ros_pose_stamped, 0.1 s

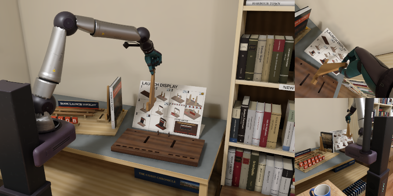R 568 -305 400, 2 -18 -98, 100 8 0, 7, tips 16 31 124, 15 60 125, 7 45 63, -10 43 56, -22 42 51. Base. Camera -788 -826 802, 86 35 -36, 38 -93 -1
pose: {position: {x: 0.5675, y: -0.3050, z: 0.3998}, orientation: {x: 0.674, y: 0.733, z: -0.058, w: 0.067}}
gripper: {position: 0.0067}
thumb: {thumb_x: 0.0159, thumb_y: 0.0308, thumb_z: 0.1241}
index: {index_x: 0.0155, index_y: 0.0601, index_z: 0.1253}
middle: {middle_x: 0.0066, middle_y: 0.0450, middle_z: 0.0626}
ring: {ring_x: -0.0099, ring_y: 0.0433, ring_z: 0.0560}
little: {little_x: -0.0219, little_y: 0.0420, little_z: 0.0510}
base: {forward: 0.0000, left: 0.0000, turn_left: 0.000}

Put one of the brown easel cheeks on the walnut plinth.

pose: {position: {x: 0.5496, y: -0.3600, z: 0.3583}, orientation: {x: 0.679, y: 0.729, z: -0.059, w: 0.066}}
gripper: {position: 0.0000}
thumb: {thumb_x: 0.0176, thumb_y: 0.0502, thumb_z: 0.1177}
index: {index_x: 0.0186, index_y: 0.0409, index_z: 0.1176}
middle: {middle_x: 0.0065, middle_y: 0.0444, middle_z: 0.0633}
ring: {ring_x: -0.0101, ring_y: 0.0431, ring_z: 0.0558}
little: {little_x: -0.0214, little_y: 0.0416, little_z: 0.0512}
base: {forward: 0.0000, left: -0.0001, turn_left: 0.000}
